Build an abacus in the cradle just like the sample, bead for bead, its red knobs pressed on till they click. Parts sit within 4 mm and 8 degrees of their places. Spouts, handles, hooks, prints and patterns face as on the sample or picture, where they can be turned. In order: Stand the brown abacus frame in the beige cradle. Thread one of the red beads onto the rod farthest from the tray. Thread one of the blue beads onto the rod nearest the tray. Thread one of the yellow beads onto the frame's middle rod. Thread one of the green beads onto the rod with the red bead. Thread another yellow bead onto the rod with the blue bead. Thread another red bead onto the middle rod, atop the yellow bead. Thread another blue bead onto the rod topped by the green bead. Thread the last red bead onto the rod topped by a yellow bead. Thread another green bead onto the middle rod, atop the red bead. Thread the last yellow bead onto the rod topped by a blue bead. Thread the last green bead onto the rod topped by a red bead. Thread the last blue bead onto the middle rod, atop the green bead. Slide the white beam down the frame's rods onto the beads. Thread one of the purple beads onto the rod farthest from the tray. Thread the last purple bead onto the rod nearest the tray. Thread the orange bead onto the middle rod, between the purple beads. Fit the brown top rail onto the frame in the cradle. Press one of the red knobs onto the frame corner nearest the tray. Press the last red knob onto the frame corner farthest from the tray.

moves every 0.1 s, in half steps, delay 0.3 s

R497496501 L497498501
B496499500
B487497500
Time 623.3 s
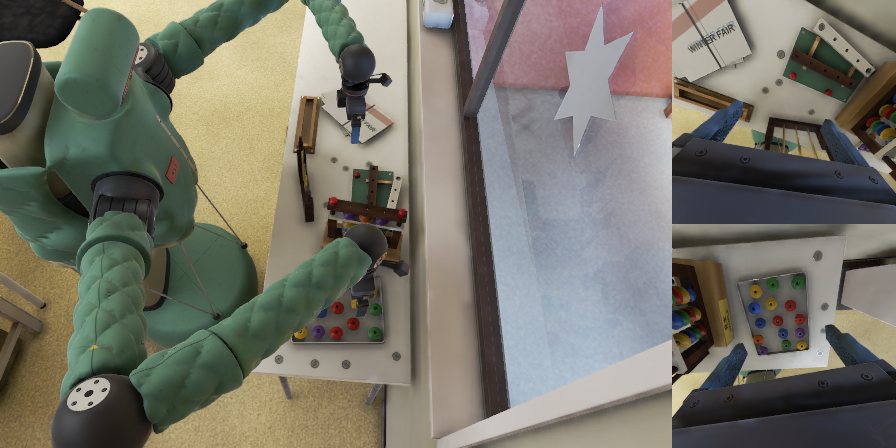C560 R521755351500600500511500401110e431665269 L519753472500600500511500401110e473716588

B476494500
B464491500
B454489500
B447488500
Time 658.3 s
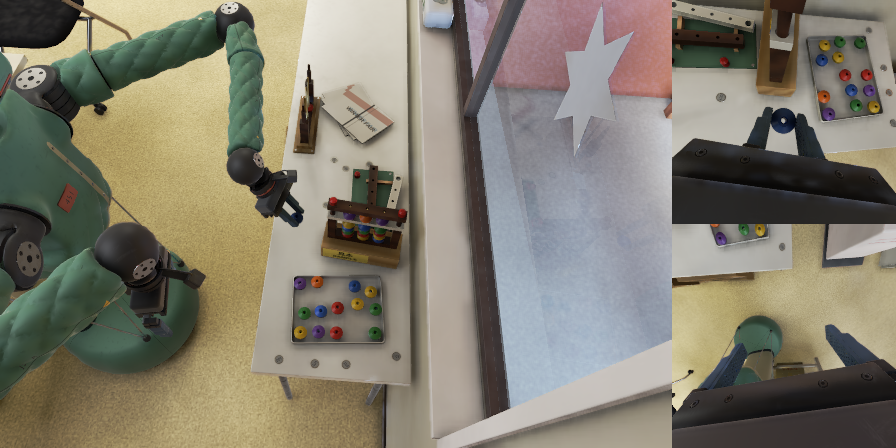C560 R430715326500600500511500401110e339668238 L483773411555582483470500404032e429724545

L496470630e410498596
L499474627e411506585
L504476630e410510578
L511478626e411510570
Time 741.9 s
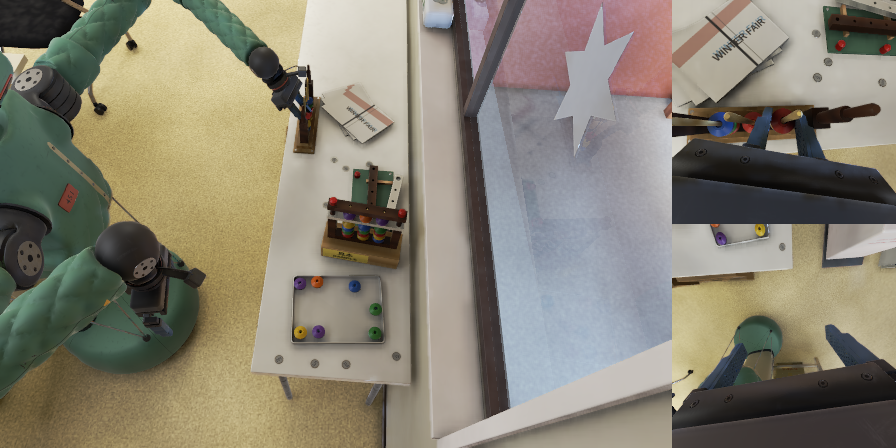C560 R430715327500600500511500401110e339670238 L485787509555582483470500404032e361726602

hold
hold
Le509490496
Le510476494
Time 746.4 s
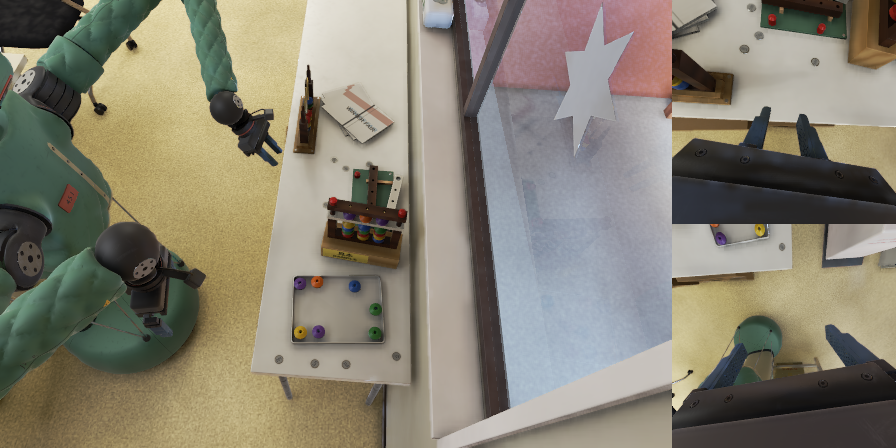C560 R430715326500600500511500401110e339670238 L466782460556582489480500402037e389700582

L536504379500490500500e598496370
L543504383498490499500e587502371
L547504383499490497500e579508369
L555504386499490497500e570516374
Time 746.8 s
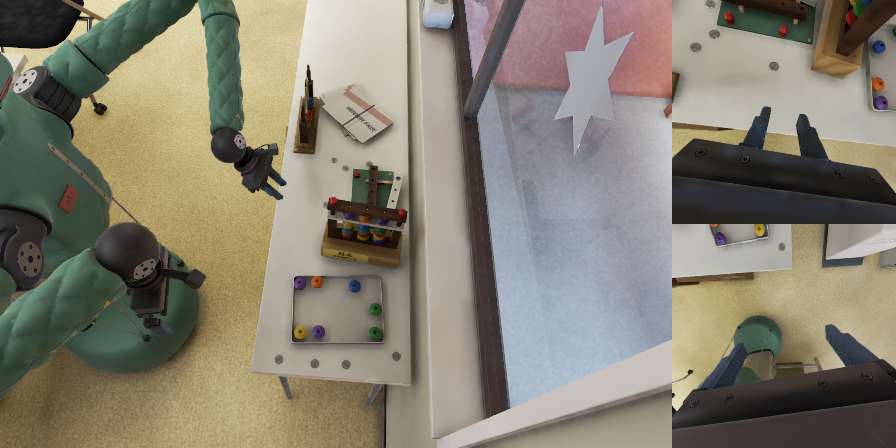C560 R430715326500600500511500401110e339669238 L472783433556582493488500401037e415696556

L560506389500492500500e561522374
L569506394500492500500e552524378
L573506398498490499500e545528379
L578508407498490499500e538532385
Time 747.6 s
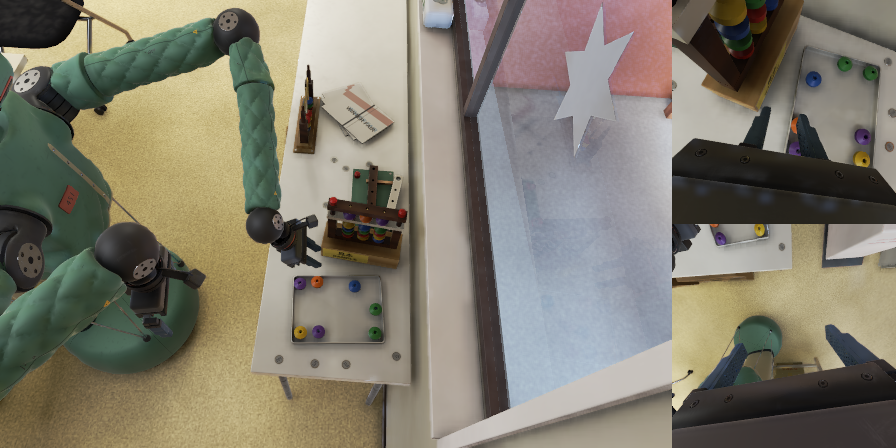C560 R430715326500600500511500401110e339669239 L500788383557582502504500400037e441701502

L600508438499494497500
L590512449
L577516462501498498500e503552419
L556522477e501544431
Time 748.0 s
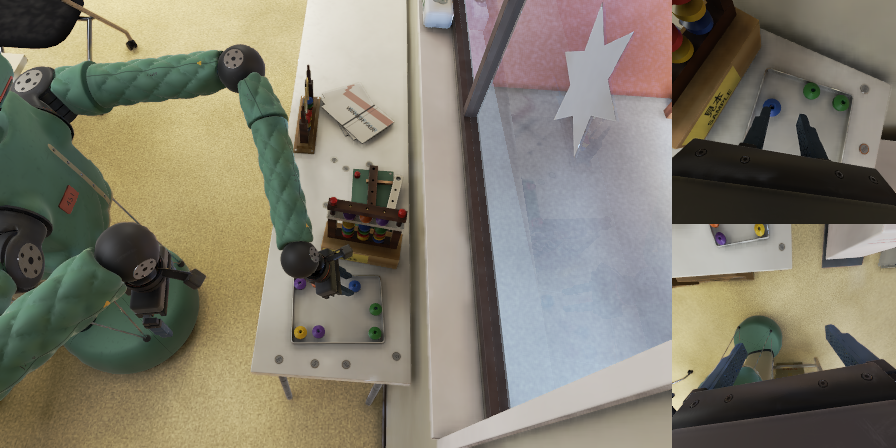C560 R430715326500600500511500401110e339669239 L522791366556582506510500401037e446709479

L536524487
L519520498
L504512504
L500504504
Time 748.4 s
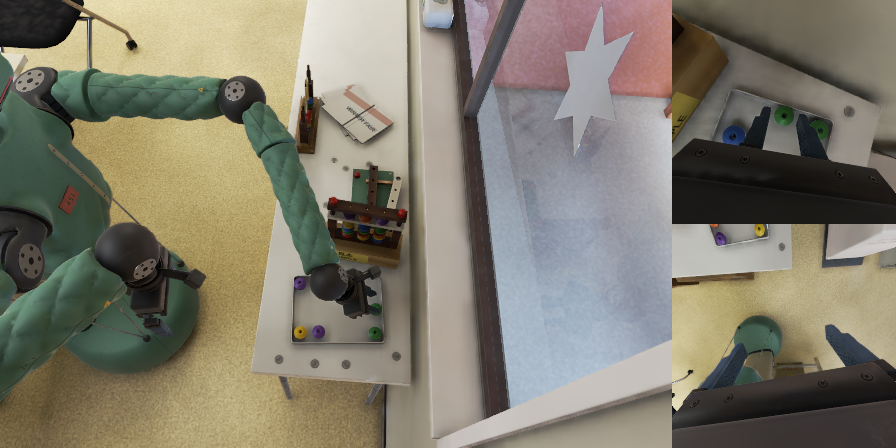C560 R430715326500600500511500401110e339669239 L536796357556582507512501401037e446718462

hold
hold
hold
hold
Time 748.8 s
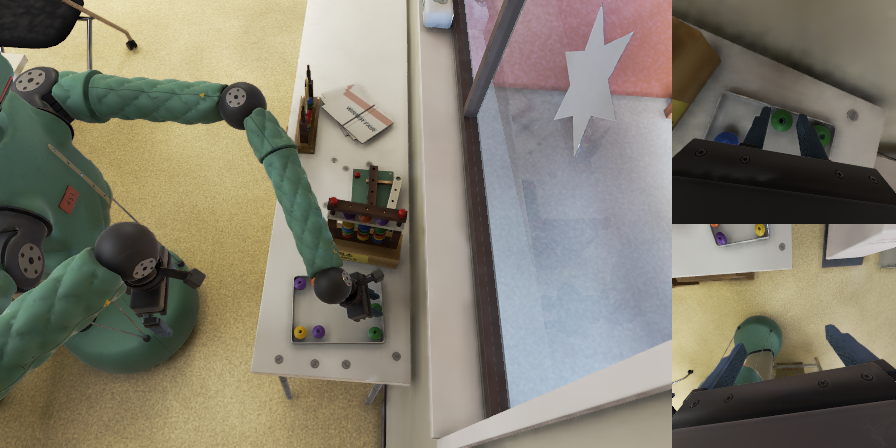C560 R429715326500600500511500401110e339668239 L538799356557582507512500401037e447721460

hold
L497496505
hold
L498494504
hold
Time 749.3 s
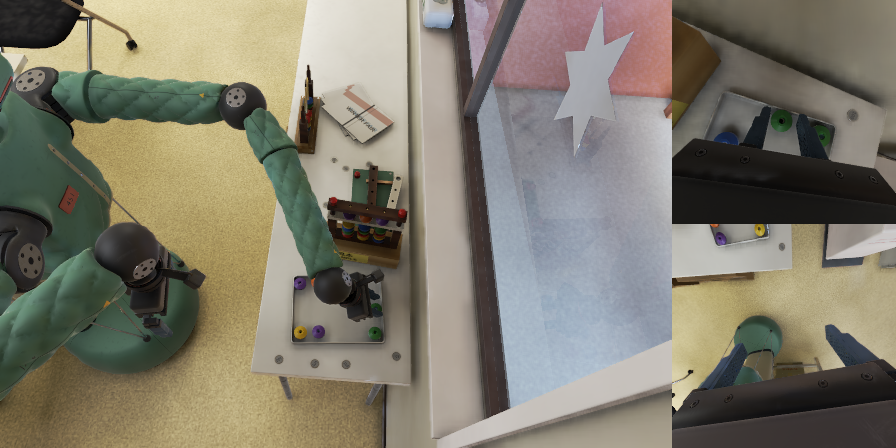C560 R430715326500600500511500401110e339669239 L538799356557582507512500401037e447721460

hold
L499504502500500500504
L499512502
L499520502
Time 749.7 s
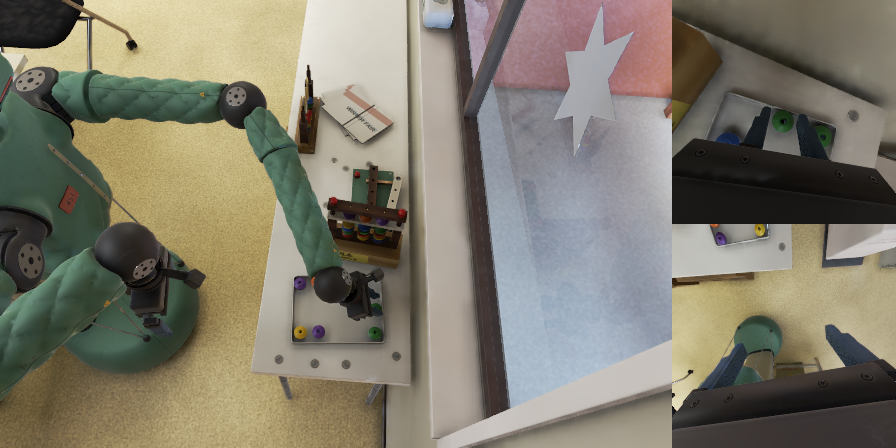C560 R430715326500600500511500401110e339669239 L538799357557582507512500401037e447721461

L497524501
L497518501
L497508501
L499500502
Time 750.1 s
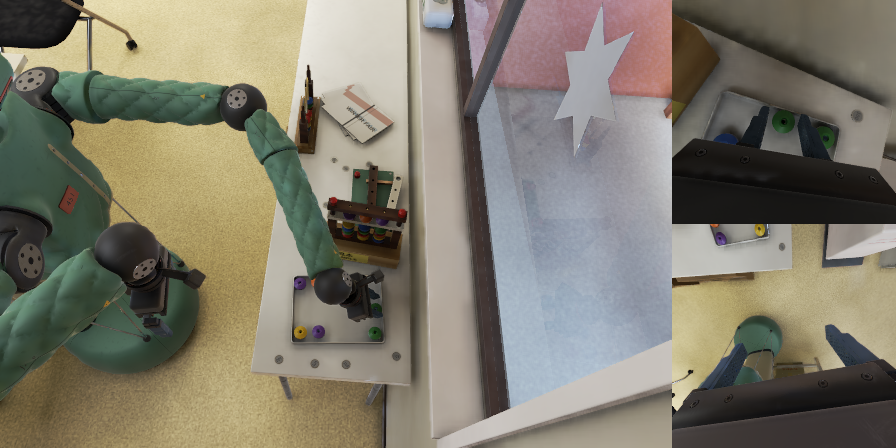C560 R430715326500600500511500401110e339669239 L538802357557582507512500401041e447723460

Le498510486
hold
hold
hold
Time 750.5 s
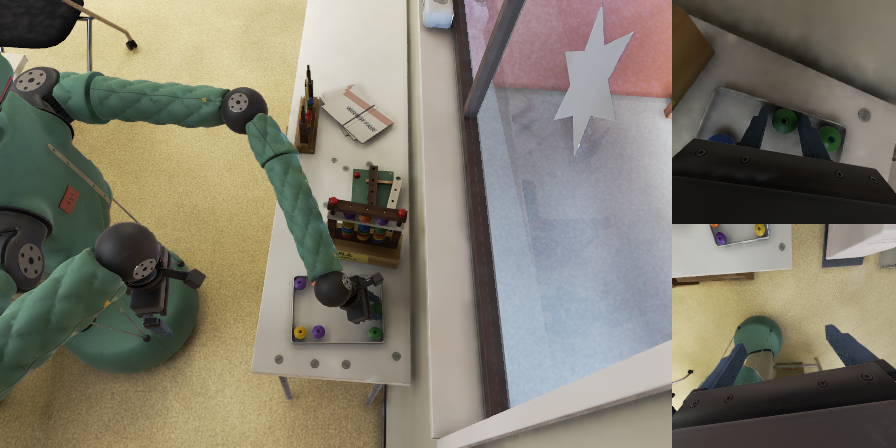C560 R430715326500600500511500401110e339669239 L538805357557582507512500401041e447725460

hold
L497496501498500499460
hold
hold
hold
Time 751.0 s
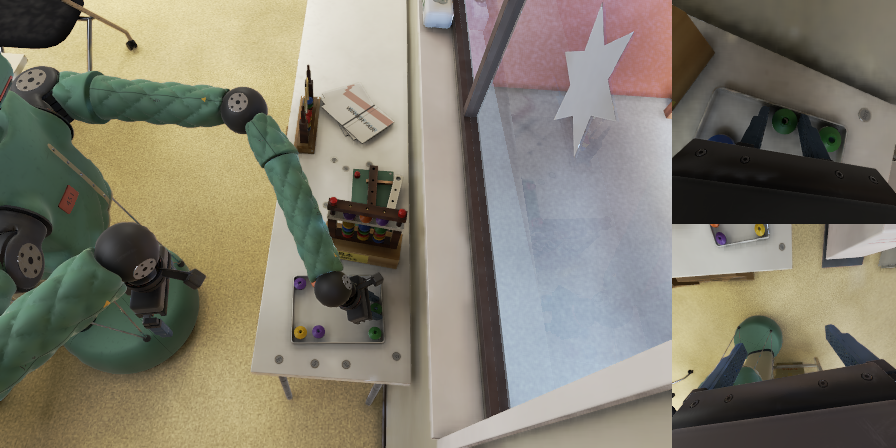C560 R430715326500600500511500401110e339668239 L538805357557582507512500401041e447725460

L498490504
L496478503
L493462505
L484446510e499478502
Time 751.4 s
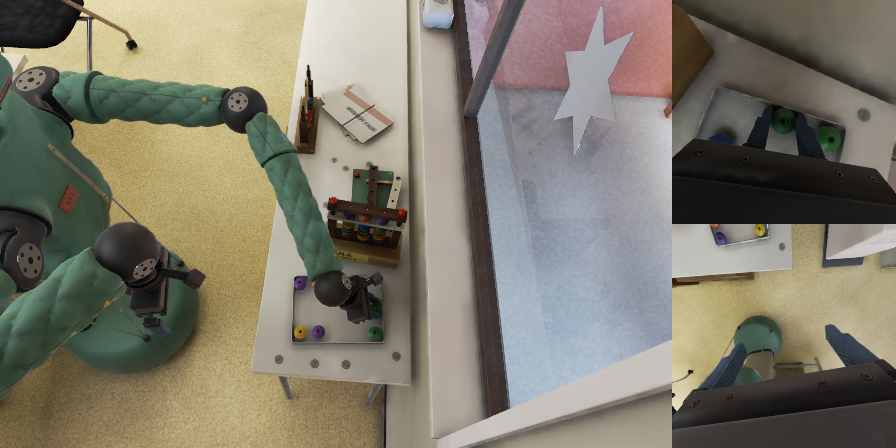C560 R430715326500600500511500401110e339668239 L538805357557582506512500401033e447725460

L465438521e498464521
L438436534e496454547
L418436548500502500500e496448563
L407440556e490446573
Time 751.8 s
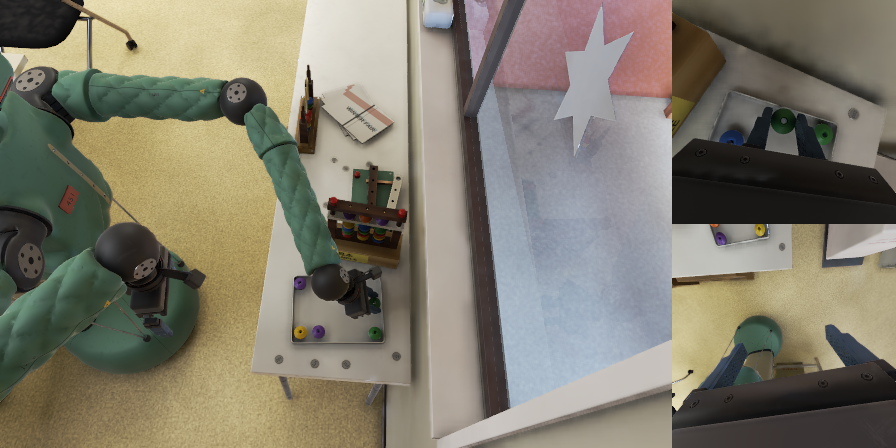C560 R430715326500600500511500401110e339668239 L536796358557582506512500401033e447720463

L403446564501502503500e488454577
L405450569501504503500e484456581
L410452578e479458586
L414452587502504501500e476464593
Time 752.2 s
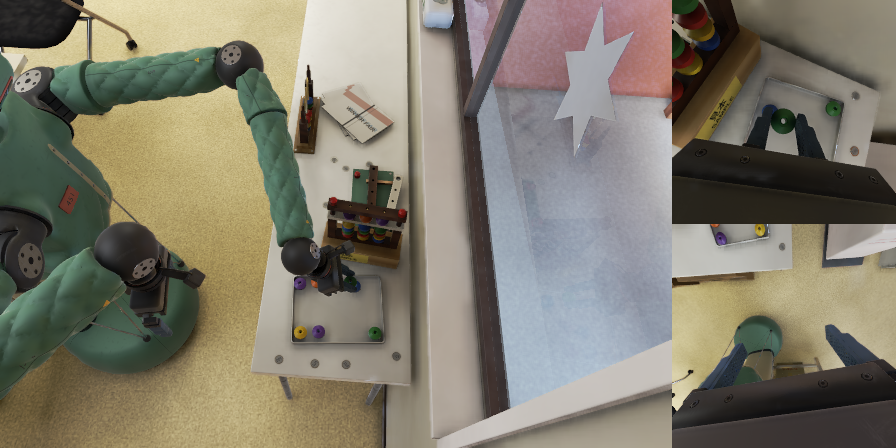C560 R429715326500600500511500401110e339669239 L518783369558581506510499401033e445706479

L422454593502504501500e471468597
L430458599499504502500e466472599
L437460607e460476607
L447466610502502501500e456484606
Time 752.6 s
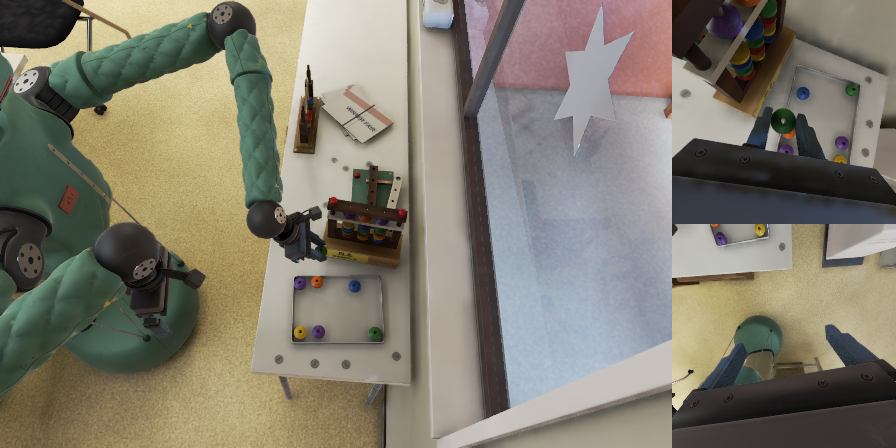C560 R429715326500600500511500401110e339669239 L499773386558581504507500400033e440695500

L458470615502504501500e450490609
L465472619500504500500e443496614
L473474625499504502500e436502615
L481478627e431508611
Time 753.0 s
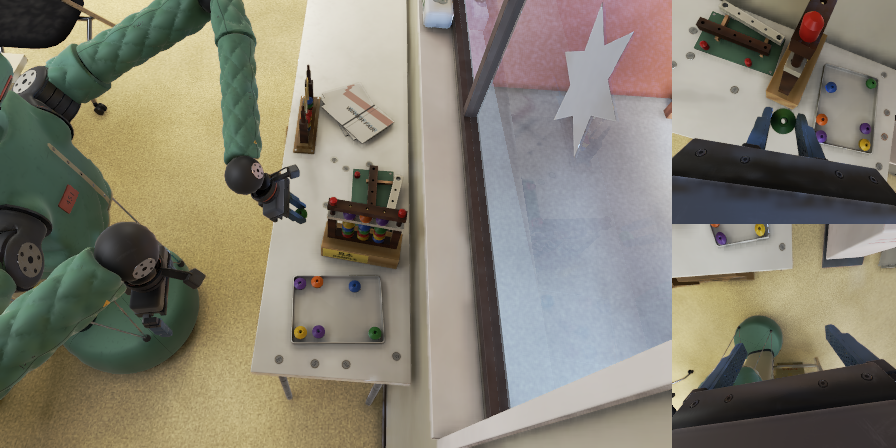C560 R429715326500600500511500401110e339669239 L486765410558582503505500400033e430688524

L488480626502504501500e428516607
L495484627e425524606
L499488627500504500500e420526597
L504488627500504500500e419530591
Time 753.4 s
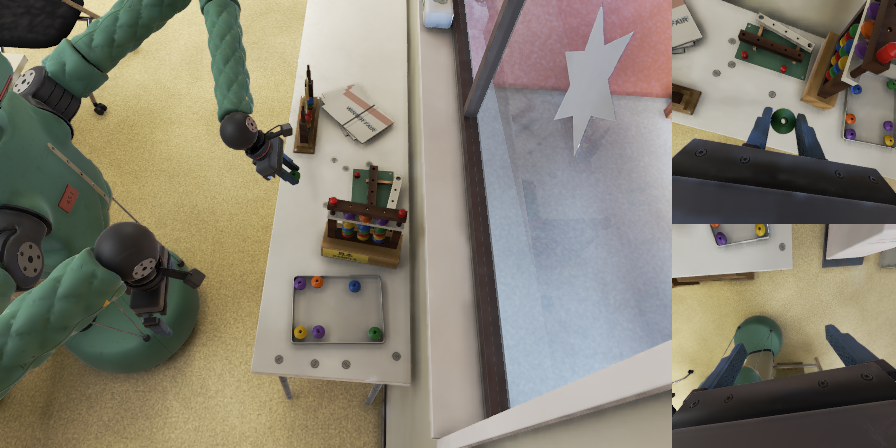C560 R429715326500600500511500401110e339669238 L481760437557582501501500400033e415687551

L506486626500504500500e418532584
L508488627e417534577
L507490629500502500500e416536570
L506490626500504500500e417536564
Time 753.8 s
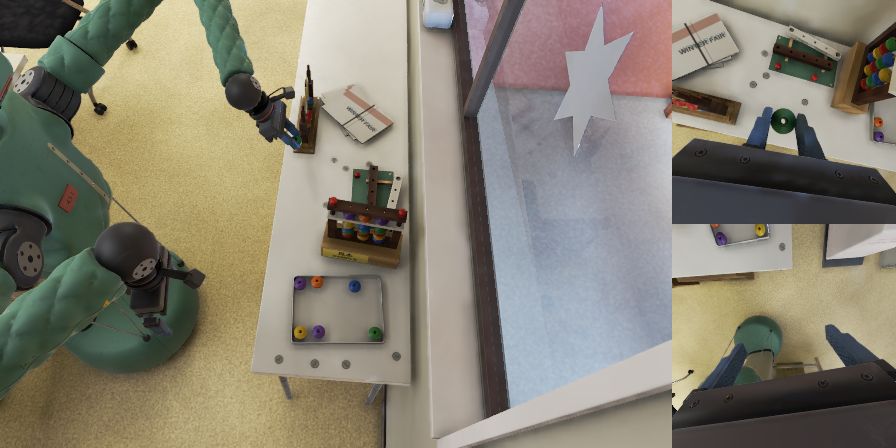C560 R430715326500600500511500401110e339670238 L482758465557582499498500400033e396692574

L506488626e420536556
L504490618501502498500e428534545
L505496610e436532538
L504502594e453530526
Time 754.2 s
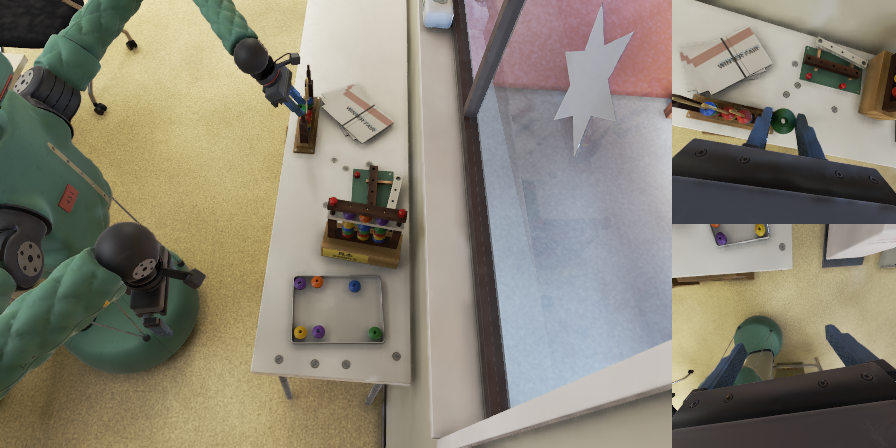C560 R429715326500600500511500401110e339670238 L484756492557582497495500400033e375699591

L502510572e466524519
L503520553
L501522530
L498520513
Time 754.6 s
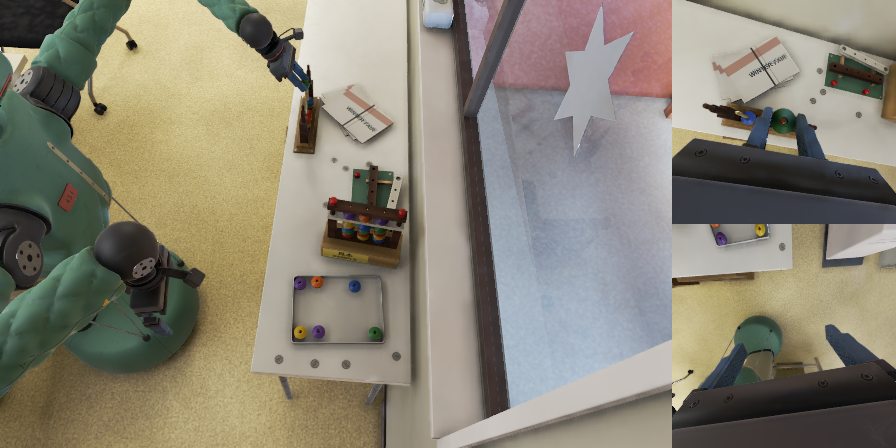C560 R429715327500600500511500401110e339670238 L485756513558582496494500400033e360707600

L497510501
L499502497
hold
L498498499
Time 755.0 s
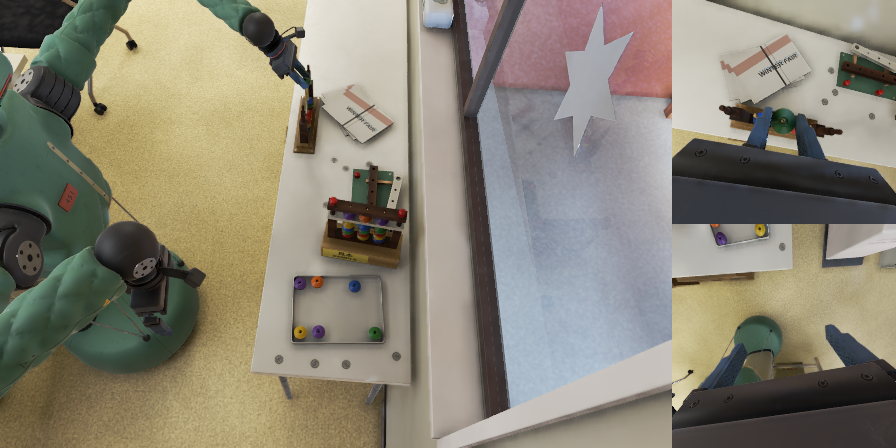C560 R430715327500600500511500401110e339670238 L485761521558582497495500400033e356711602

hold
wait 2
L499498497
hold
L499496497
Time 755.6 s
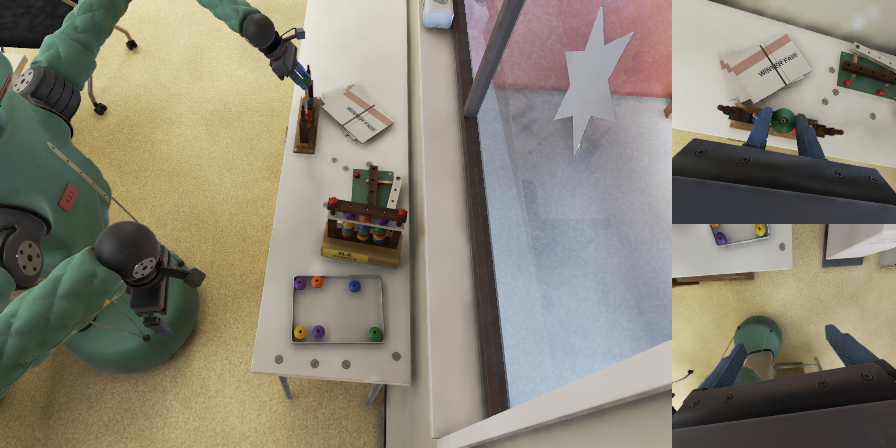C560 R430715327500600500511500401110e339670238 L486761521558582497495500400033e356711602

hold
hold
L497504501
L497512501
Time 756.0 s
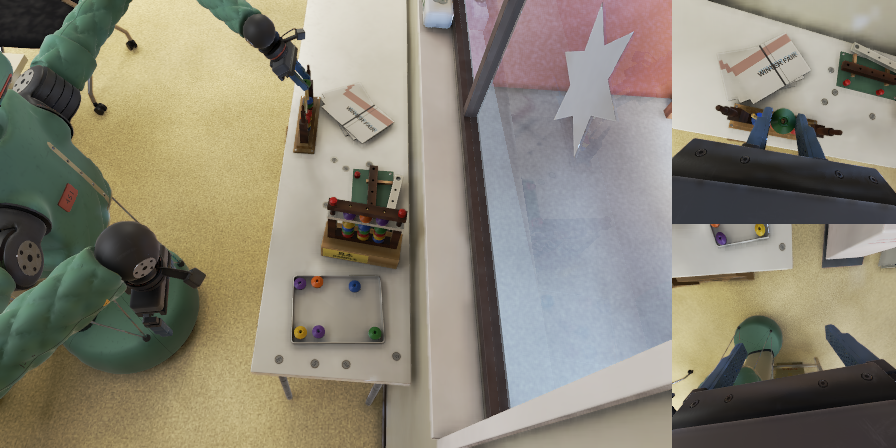C560 R430715327500600500511500401110e339670238 L486761520558582497494500400033e356711602

L498516499
L498520499
L498536499
L497552501e513512497
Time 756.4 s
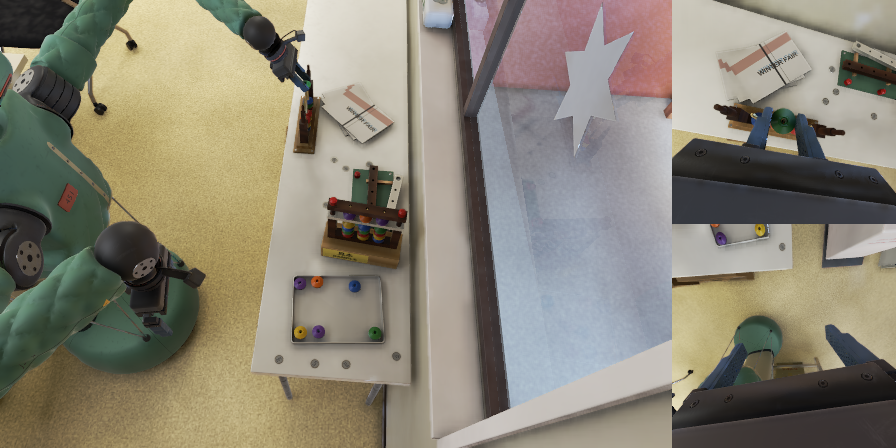C560 R429715327500600500511500401110e339670238 L486763520558582497495500400033e356711602

L497564501e515516496
L498566499e518516496
L498560499
L497544501
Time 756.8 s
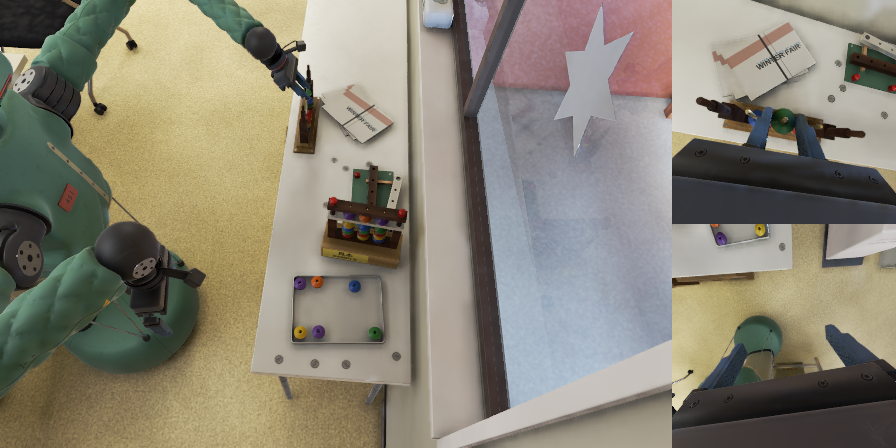C560 R430715327500600500511500401110e339670238 L486773520558582497495500400033e357714602

L497528501
L498516499
L498506499
hold
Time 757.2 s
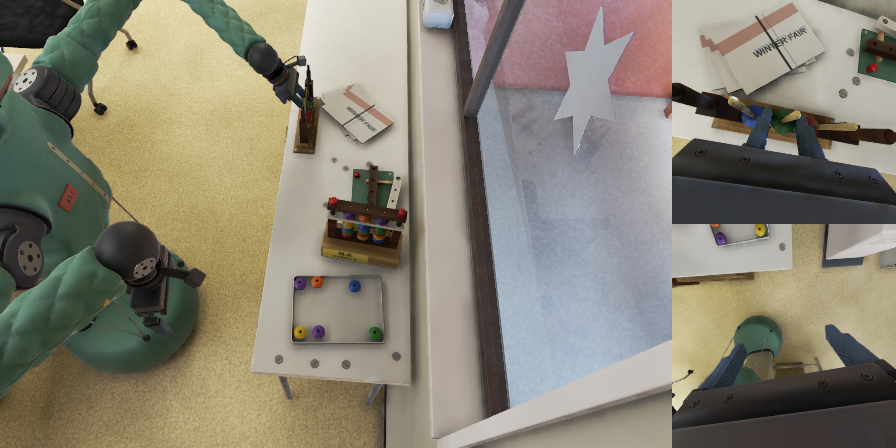C560 R430715327500600500511500401110e339670238 L486786520558582497495500400033e359717602

hold
hold
L497496501500500500510
L497496501500500500505
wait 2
L498492499
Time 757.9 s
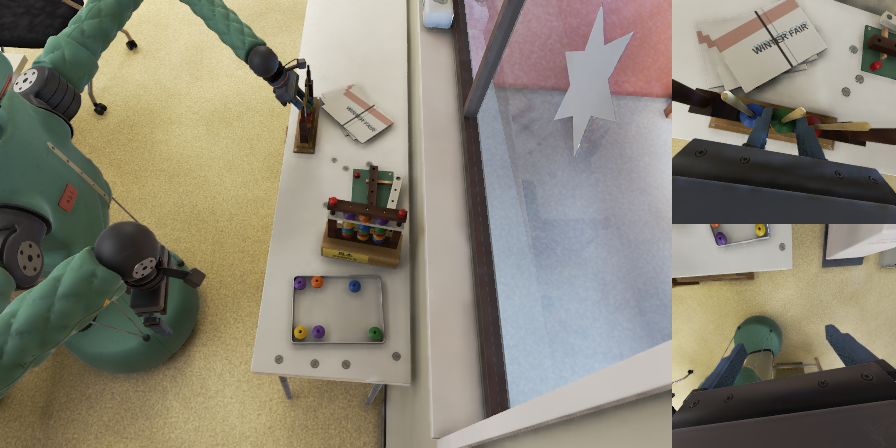C560 R430715327500600500511500401110e339670238 L486787520558582497494500400033e359718602

L498482499
L484474501
L463472502
L453476496
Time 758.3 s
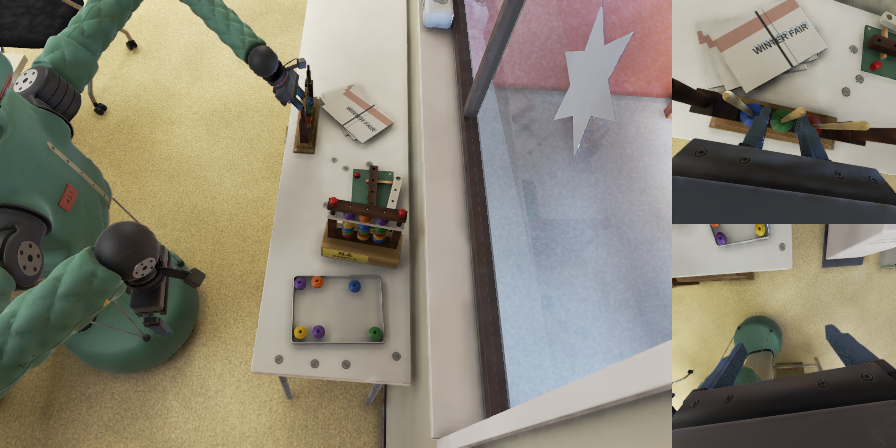C560 R430715327500600500511500401110e339670238 L486787520558582497494500400038e359718602

L452482485e482494504
L458490459
L468494426
L479502400
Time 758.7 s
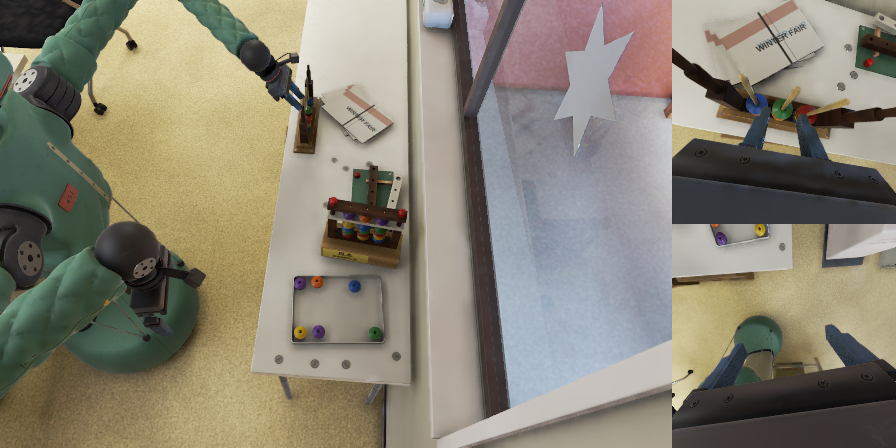C560 R429715327500600500511500401110e339670238 L479782520558582497495500400038e353719604

L488502380500498500500e600470456
L494504374500496500500e616466442
L496506373500494500500e620470435
L496508373499494502500e623478423
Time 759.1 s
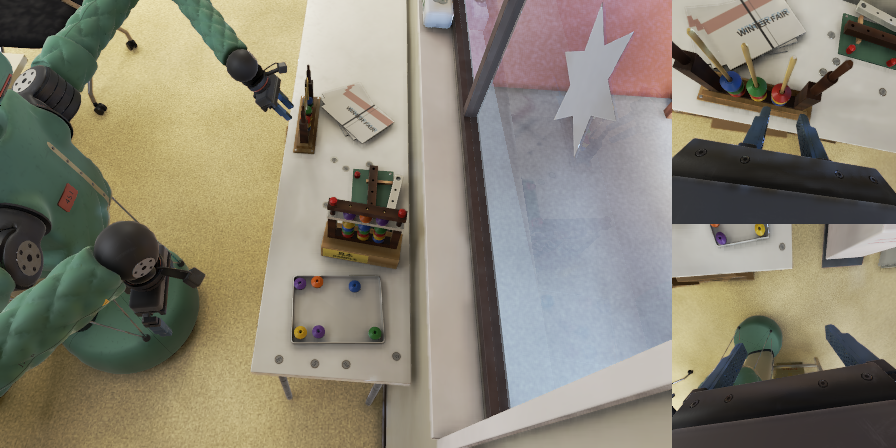C560 R429715327500600500511500401110e339669238 L472781505558582497494500400038e360716602

L498506374500494500500e623480416
L500504375500494500500e621484406
L502506376500494500500e615488399
L504506375498496499500e607494393
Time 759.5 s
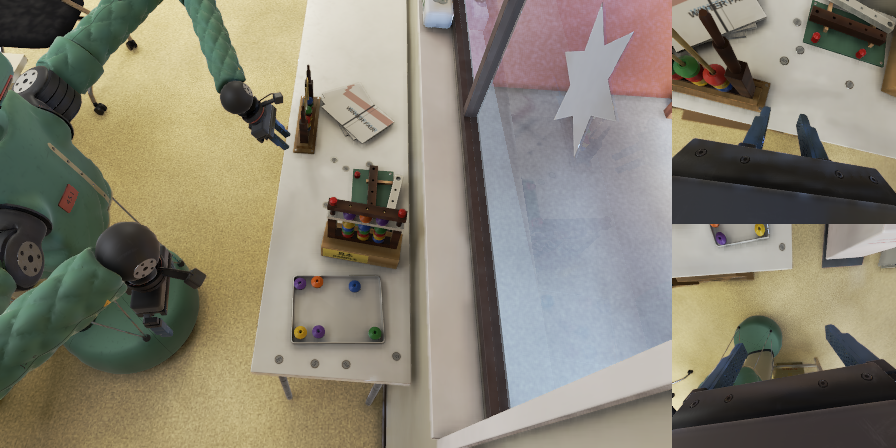C560 R430715326500600500511500401110e339670238 L471783477557582499499500400038e385709587

L505506377498496499500e599496386
L507506378500494500500e594500384
L507506374500494500500e589504375
L510508373500494500500e581508369
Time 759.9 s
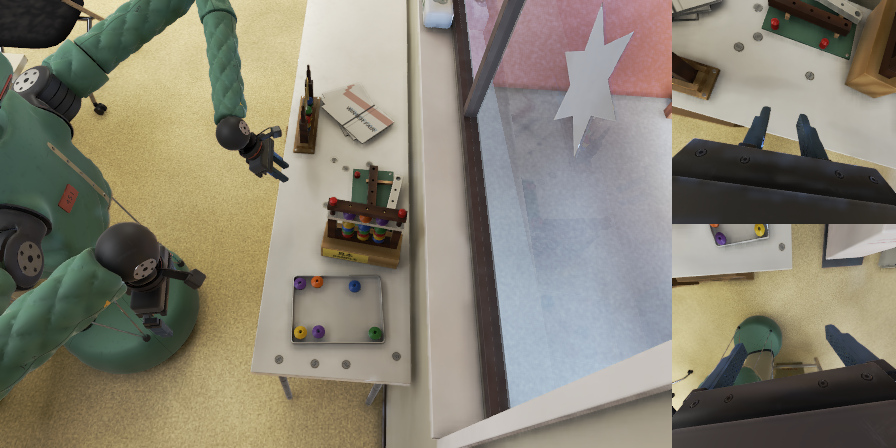C560 R430715326500600500511500401110e339670238 L472785449557582502503500400038e410705565

L512504374498494499500e571512372
L513504379498494499500e559510373
L513504379498494499500e552514374
L514506377500496500500e546518369
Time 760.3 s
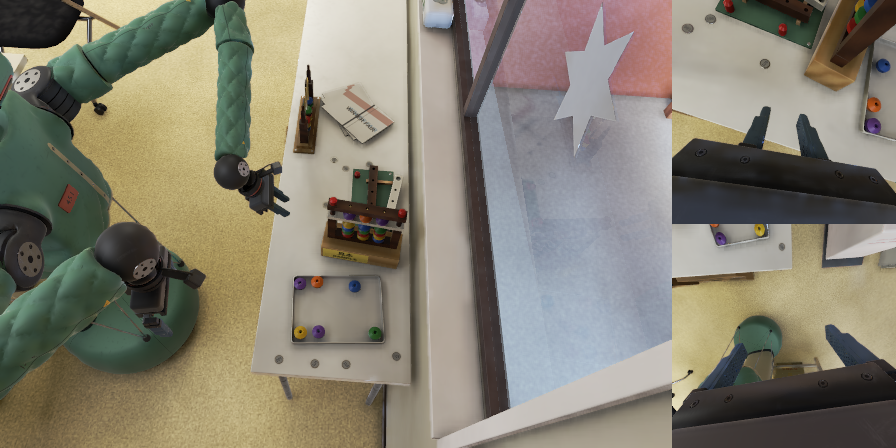C560 R430715326500600500511500401110e339669239 L475787421557582505508501400038e429705538

L518506379500496500500e538522369
L521504378499494497500e531526370
L520506376499494497500e524526367
L521506378498496499500e516526369
